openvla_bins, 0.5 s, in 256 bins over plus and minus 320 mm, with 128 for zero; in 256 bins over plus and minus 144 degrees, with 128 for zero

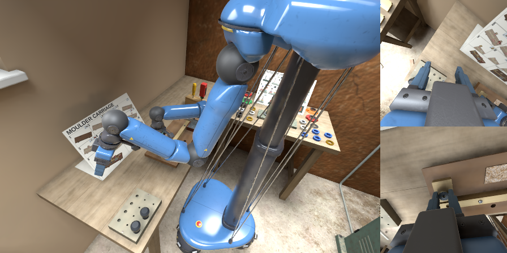R -178 113 999, -8 78 62, 39 -55 74, 25. L -325 142 664, -44 70 56, -2 -63 78, 62. Base. Camera 814, 8 -78 -63

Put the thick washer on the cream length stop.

128 131 131 128 128 128 0 128 128 128 128 128 128 169 128 128 128
